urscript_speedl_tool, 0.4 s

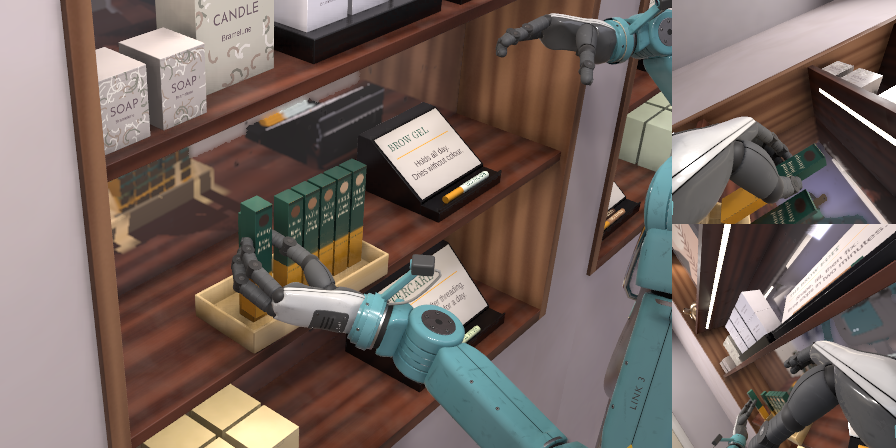R 300 517 1282, -46 15 -88, -88 -20 42, 96, tips 15 -12 123, 21 106 124, 4 106 125. L -63 639 992, -60 -32 73, 77 1 63, 21, tips 15 -27 124, 21 -63 125, 4 -64 125. Camera 785, 2 52 85, 100 -4 0

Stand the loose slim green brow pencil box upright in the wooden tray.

speedl(in_tool([0.000, 0.000, 0.000, 0.00, 0.00, 0.00]), a=5) # right
rq_move(0) # right
set_thumb([0.000, 0.000, 0.000]) # right
set_index([0.000, 0.000, 0.000]) # right
set_middle([0.000, 0.000, 0.000]) # right
speedl(in_tool([-0.003, 0.004, -0.002, -0.03, 0.02, 0.00]), a=5) # left
rq_move(238) # left
set_thumb([0.000, 0.000, 0.000]) # left
set_index([0.000, 0.000, 0.000]) # left
set_middle([0.000, 0.000, 0.000]) # left
